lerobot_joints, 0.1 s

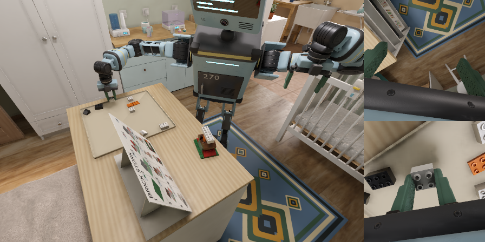R joints 135 109 -113 100 83 -88 -36, 283 -646 903, 0 0 -100, -47 88 0, 31. L joints 150 70 -86 120 -59 115 -123, 338 339 1185, 0 0 -100, 0 100 0, 110. Torso joints 431. Base. Camera 1100 17 1583, -72 -18 -67, -25 97 2
{"right_j1.pos": 134.6, "right_j2.pos": 109.1, "right_j3.pos": -112.8, "right_j4.pos": 100.1, "right_j5.pos": 82.9, "right_j6.pos": -88.2, "right_j7.pos": -35.8, "right_grip.pos": 28, "left_j1.pos": 149.7, "left_j2.pos": 70.2, "left_j3.pos": -86.3, "left_j4.pos": 119.9, "left_j5.pos": -58.6, "left_j6.pos": 114.8, "left_j7.pos": -122.7, "left_grip.pos": 100, "t1.pos": 431.4, "forward.pos": 0.0, "left.pos": 0.0, "turn_left.pos": 0.0}

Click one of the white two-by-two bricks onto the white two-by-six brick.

{"right_j1.pos": 133.9, "right_j2.pos": 108.0, "right_j3.pos": -109.2, "right_j4.pos": 107.4, "right_j5.pos": 84.3, "right_j6.pos": -92.0, "right_j7.pos": -27.9, "right_grip.pos": 0, "left_j1.pos": 149.7, "left_j2.pos": 70.1, "left_j3.pos": -86.3, "left_j4.pos": 119.9, "left_j5.pos": -58.6, "left_j6.pos": 114.8, "left_j7.pos": -122.7, "left_grip.pos": 100, "t1.pos": 431.4, "forward.pos": 0.0, "left.pos": 0.1, "turn_left.pos": 0.0}
